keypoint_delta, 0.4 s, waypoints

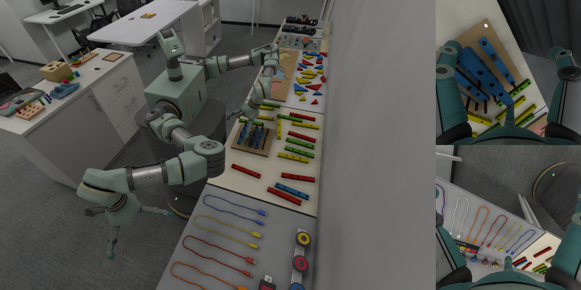R -297 641 241, 0 100 0, 36 0 93, 142, tips 0 -108 127, 96 55 129, -96 55 129. L 89 743 784, -31 94 11, -88 -33 33, 142, tips 0 80 146, 80 -40 142, -81 -41 141. Base. Camera 838, -4 75 66, 100 5 0

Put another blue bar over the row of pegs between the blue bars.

R500500500t500499499i500500500m500500500 L500542500t500500500i485503506m516503507 B500500500
